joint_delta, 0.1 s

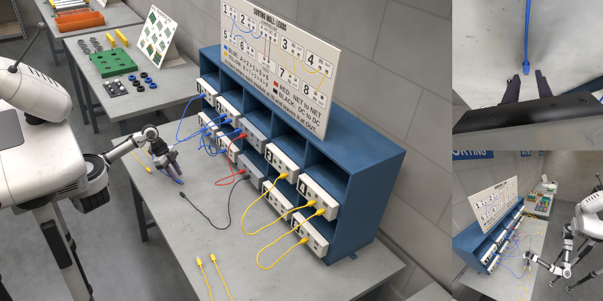R joints -102 58 80 114 -86 -91 47, 618 221 40, 28 -42 -86, 83 56 0, 32. Torso joints 607. Base. Camera 176 -976 1173, 39 68 -62, 87 -50 0

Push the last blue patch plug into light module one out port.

R495484517496519510513500 B500500500
